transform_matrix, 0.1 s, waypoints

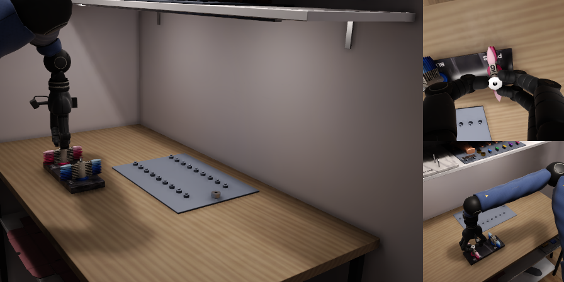R 628 -477 79, 0 0 -100, 77 64 0, 12, tips 0 -19 158, 15 16 159, -15 16 159. Base. Camera -592 -1293 534, 92 26 -29, 28 -96 3
matrix: -0.641 0.767 0.002 0.628 0.767 0.641 -0.003 -0.477 -0.003 0.000 -1.000 0.079; gripper: 0.012; thumb: 0.000 -0.019 0.158; index: 0.015 0.016 0.159; middle: -0.015 0.016 0.159
base: 0.000 0.000 0.000

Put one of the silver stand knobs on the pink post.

matrix: 0.104 0.995 -0.001 0.626 0.995 -0.104 -0.002 -0.475 -0.002 -0.001 -1.000 0.078; gripper: 0.000; thumb: 0.000 -0.015 0.156; index: 0.015 0.011 0.157; middle: -0.015 0.014 0.157
base: 0.000 0.000 0.001
